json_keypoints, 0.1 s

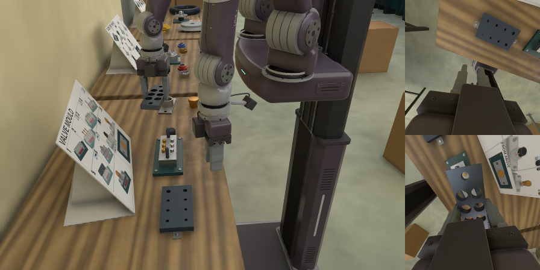R 419 -15 235, 1 -1 -100, 98 -20 1, 58. L 269 354 220, 0 -1 -100, 17 -99 1, 26. Base. Camera 337 967 658, -6 -86 -51, -100 8 -2
{"right": {"points": [418.7, -13.9, 354.6, 381.2, -6.7, 234.3, 457.5, -22.4, 234.8]}, "left": {"points": [269.4, 354.3, 340.4, 273.3, 331.1, 220.5, 265.6, 376.2, 220.3]}, "base": [0.0, 0.0, 0.000]}

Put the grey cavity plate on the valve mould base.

{"right": {"points": [407.8, 0.9, 308.5, 374.3, 3.4, 188.4, 441.6, -2.3, 188.6]}, "left": {"points": [269.4, 354.2, 340.4, 273.3, 331.0, 220.5, 265.5, 376.1, 220.3]}, "base": [-0.1, 0.0, 0.000]}
